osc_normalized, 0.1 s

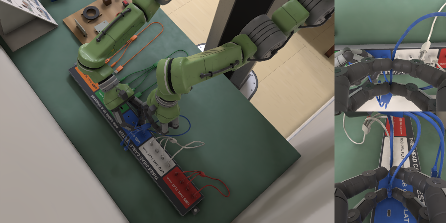R 612 -25 65, 17 84 -52, 98 -18 3, 2, tips 18 -10 142, 18 7 144, -18 8 147, -18 -10 147. L 584 27 140, 14 -4 -99, 28 96 0, 0, tips 18 8 131, 18 -5 131, -18 -7 132, -18 7 132. Base. Camera 829 185 980, -32 -17 -93, -61 79 6

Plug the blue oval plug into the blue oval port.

[0.001, 0.006, 0.004, 0.000, 0.000, 0.000, 1.00, 0.000, 0.099, -0.047, 0.000, -0.130, -0.075, 0.000, -0.131, -0.079, 0.000, 0.128, -0.080, 0.000, 0.000, 0.000, 0.000, 0.000, 0.000, 1.00, 0.000, 0.000, 0.000, 0.000, 0.000, 0.000, 0.000, 0.000, 0.000, 0.000, 0.000, 0.000, 0.000, 0.000, 0.000]
